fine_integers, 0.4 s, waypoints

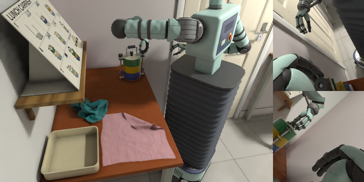R 302 -173 120, 59 41 -70, 58 39 72, 22, tips 13 22 105, 18 56 106, 4 56 105. L 404 75 188, 5 23 -97, 20 95 23, 32, tips 13 -17 105, 18 -62 106, 3 -61 106. Base. Camera -336 1055 753, 51 -63 -59, -77 -63 1
30217,-17331,12006,12156,23021,9812,2164,1264,2194,10464,1761,5616,10552,361,5619,10527,40405,7480,18795,3230,30791,3618,3150,1312,-1730,10463,1806,-6169,10573,312,-6112,10559,0,0,0

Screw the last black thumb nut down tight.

30217,-17349,11995,12164,23021,9813,2147,1249,2205,10463,1676,5617,10487,362,5593,10478,40398,7297,18782,-10756,30131,3459,3157,1340,-1770,10463,1802,-6159,10574,311,-6124,10511,-1,2,1
